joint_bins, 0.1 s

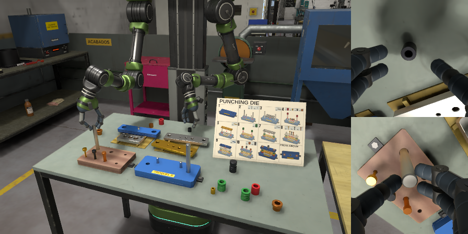R joints -1 20 95 -22 -89 -147, 600 -248 1033, -12 3 -99, -78 61 11, 15, tips 0 -17 146, 12 15 147, -12 16 147. L joints -48 -28 127 -36 -103 -87, 249 112 936, -5 -7 -100, 61 79 -9, 49, tips 0 34 145, 12 -33 147, -12 -32 146. Torso joints 754. Base. Camera 1504 453 1540, -87 -29 -40, -31 95 -2

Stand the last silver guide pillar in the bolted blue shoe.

128 128 128 128 128 128 12 128 128 128 128 128 128 128 127 128 128 128 128 128 128 128 99 128 128 128 128 128 128 128 128 128 128 128 128 128
